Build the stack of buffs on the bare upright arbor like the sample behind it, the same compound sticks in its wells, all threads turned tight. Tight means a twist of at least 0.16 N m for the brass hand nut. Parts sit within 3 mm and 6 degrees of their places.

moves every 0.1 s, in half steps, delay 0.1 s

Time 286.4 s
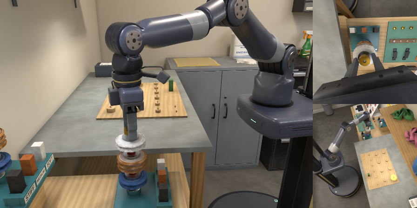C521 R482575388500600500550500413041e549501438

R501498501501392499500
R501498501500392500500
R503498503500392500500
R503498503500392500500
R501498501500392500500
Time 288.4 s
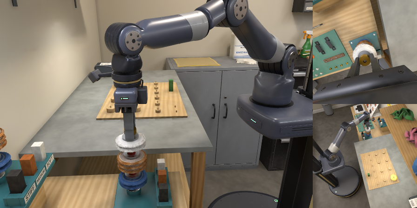C521 R482575388500600500503500600031e549501438

R501496501499588501500
R501496501499608501500
R500496503499612501500
R501496504499612501500
R501496504500612500500
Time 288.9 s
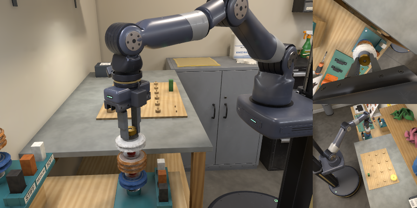C521 R482575387500600500577500564031e549501438

R503496503500612500500
R503496503499612501500
R503496503499612501500
R503496503500614500500
R503496503500612500500
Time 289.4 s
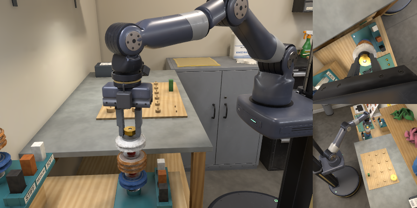C521 R482575387500600500594500466031e549501438

R503496503500612500500
R503496503500612500500
R503496503500612500500
R503496503499612501500
R503496503499612501500
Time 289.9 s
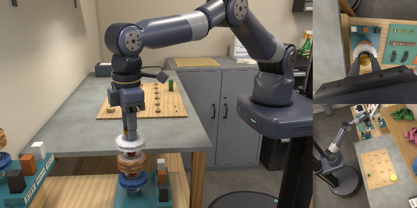C521 R482576388500600500519500402031e549501438

R504496502500612500500
R504496502500612500500
R504496502499612501500
R504496502499612501500
R504496502499612501500
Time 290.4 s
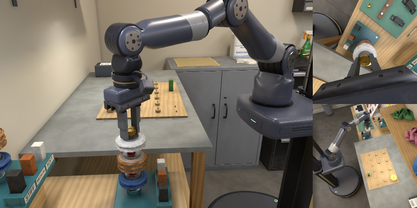C521 R482576388500600500425500434031e549501438

R504496502499612501500
R503496500499612501500
R503496500499612501500
R503496500499614501500
R501496501499604501500
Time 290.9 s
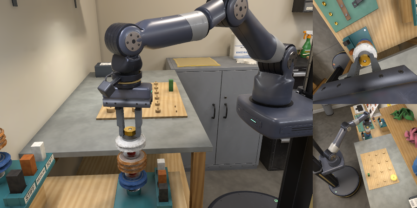C521 R482576388500600501402500522031e549502438

R501496501499564501500
R501494501499524501500
hold
hold
hold
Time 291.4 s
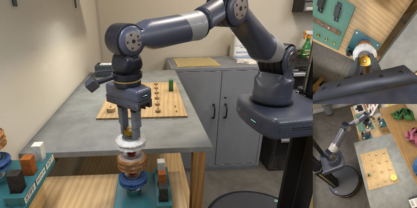C521 R482576388500600500425500566031e549501438

hold
R501494501500500500510
hold
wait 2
R503502503500476500500
R503500503500432500500
